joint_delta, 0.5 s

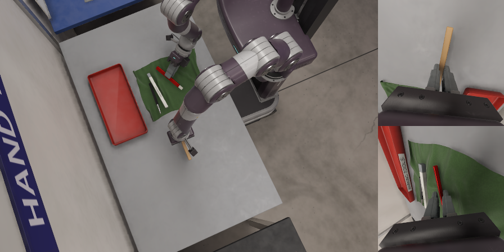R joints -25 58 37 108 -1 -65 -91, 398 -29 21, 61 30 -73, -66 -32 -68, 13. L joints 12 47 24 88 0 21 -101, 460 271 73, -1 0 -100, 100 1 -1, 12. Torso joints 788. Base. Camera 514 528 1462, -7 -21 -98, -93 38 -1

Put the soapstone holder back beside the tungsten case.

R500498508506500487500500 L500500500500500500500488 B500500500
